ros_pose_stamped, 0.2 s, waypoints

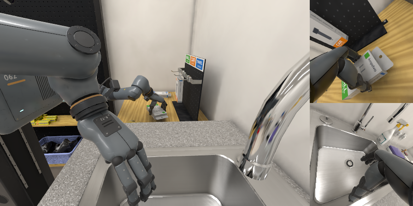R 522 -262 192, 0 0 -100, 82 -57 0, 96, tips 17 -13 122, 29 106 123, 6 107 125, -18 107 121. L 569 298 48, -7 16 -98, -90 -43 -1, 74, tips 17 -1 124, 28 -94 127, 6 -89 125, -16 -90 121. Base. Camera 593 -466 440, -5 92 -40, 100 5 0
right_pose: {position: {x: 0.5216, y: -0.2617, z: 0.1922}, orientation: {x: 0.887, y: 0.462, z: -0.001, w: 0.000}}
right_gripper: {position: 0.0960}
right_thumb: {thumb_x: 0.0169, thumb_y: -0.0127, thumb_z: 0.1219}
right_index: {index_x: 0.0291, index_y: 0.1060, index_z: 0.1235}
right_middle: {middle_x: 0.0056, middle_y: 0.1070, middle_z: 0.1246}
right_ring: {ring_x: -0.0180, ring_y: 0.1068, ring_z: 0.1211}
left_pose: {position: {x: 0.5694, y: 0.2984, z: 0.0481}, orientation: {x: -0.843, y: 0.531, z: 0.073, w: 0.050}}
left_gripper: {position: 0.0739}
left_thumb: {thumb_x: 0.0168, thumb_y: -0.0012, thumb_z: 0.1245}
left_index: {index_x: 0.0278, index_y: -0.0940, index_z: 0.1269}
left_middle: {middle_x: 0.0056, middle_y: -0.0894, middle_z: 0.1245}
left_ring: {ring_x: -0.0164, ring_y: -0.0898, ring_z: 0.1208}
base: {forward: 0.0000, left: 0.0000, turn_left: 0.000}

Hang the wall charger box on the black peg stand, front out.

right_pose: {position: {x: 0.5213, y: -0.2619, z: 0.1923}, orientation: {x: 0.887, y: 0.462, z: -0.001, w: 0.000}}
left_pose: {position: {x: 0.5693, y: 0.2979, z: 0.0783}, orientation: {x: -0.843, y: 0.530, z: 0.074, w: 0.050}}
left_gripper: {position: 0.0584}
left_thumb: {thumb_x: 0.0174, thumb_y: -0.0247, thumb_z: 0.1247}
left_index: {index_x: 0.0277, index_y: -0.0872, index_z: 0.1281}
left_middle: {middle_x: 0.0056, middle_y: -0.0782, middle_z: 0.1229}
left_ring: {ring_x: -0.0165, ring_y: -0.0847, ring_z: 0.1208}
